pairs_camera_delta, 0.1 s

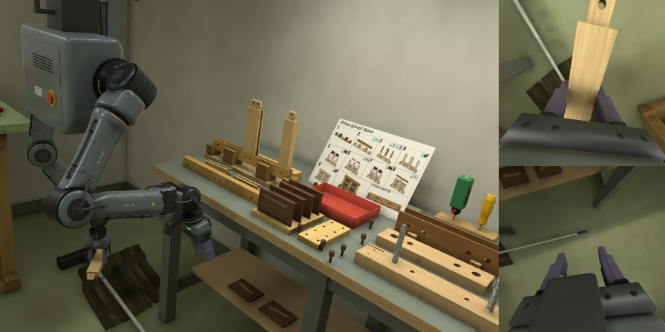R -144 281 1378, 23 90 37, 60 16 -78, 58. L -648 406 1826, -12 93 34, -99 -8 -11, 46. Base. Camera 1452, 12 -93 -34

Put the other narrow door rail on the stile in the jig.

R: position x=+2 y=-18 z=-7 | L: position x=+2 y=-19 z=-7 rotation rx=+0.0 ry=+0.0 rz=+0.1 grip=-10
